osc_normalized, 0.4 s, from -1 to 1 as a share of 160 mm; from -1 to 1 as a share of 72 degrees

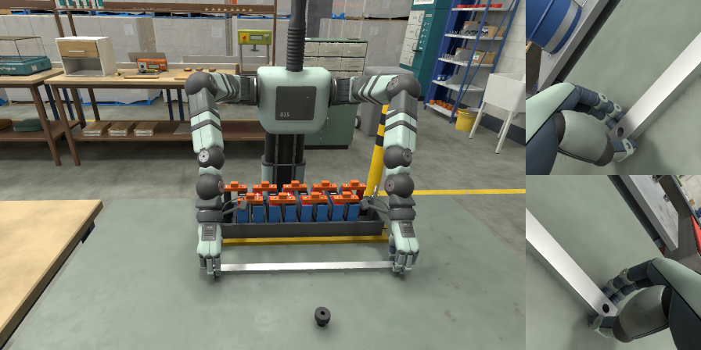R 663 -261 14, 0 0 -100, 100 -1 0, 20, tips 13 21 105, 20 54 106, 5 53 106, -8 34 55. L 666 195 13, 1 0 -100, -100 1 -1, 19, tips 12 -22 105, 20 -54 106, 5 -54 106, -9 -33 55. Base. Camera 1216 -183 572, -88 6 -47, 5 100 2

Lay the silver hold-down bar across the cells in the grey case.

[0.000, 0.000, 0.000, 0.000, 0.000, 0.000, 0.95, 0.012, 0.142, -0.053, -0.012, -0.088, -0.027, -0.006, -0.049, -0.027, 0.000, 0.000, -0.015, 0.000, 0.000, 0.000, 0.000, 0.000, 0.000, 0.95, 0.019, -0.135, -0.055, -0.012, 0.070, -0.025, -0.006, 0.047, -0.029, 0.000, 0.000, -0.018, 0.000, 0.000, 0.000]
